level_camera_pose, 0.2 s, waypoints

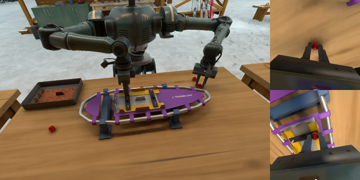R -58 394 479, 1 100 -1, -2 1 100, 24. L 358 478 607, 0 100 1, -86 -1 51, 23. Base. Camera 501, -3 64 77, 100 4 0
R486599370501600499498501600024 L589620402500600501414499551023 B500500500

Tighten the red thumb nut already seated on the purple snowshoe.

R486599370501600500468500595039 L589620402500600501414499551000
